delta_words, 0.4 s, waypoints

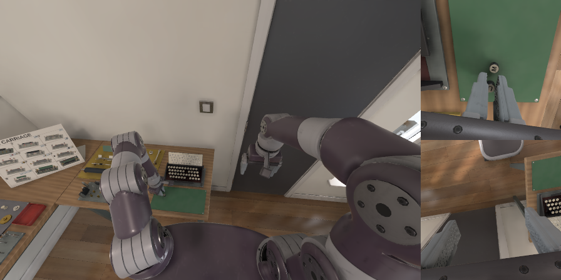R 173 487 287, 0 100 0, -100 0 9, 94. L -300 890 375, 0 100 0, -26 0 -97, 14. Base. Camera 929, 0 74 67, 100 0 0

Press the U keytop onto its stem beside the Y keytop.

R right 1 away 1 tipaway 0 L right 65 up 20 away 64 cw 35 close 4 B500500500
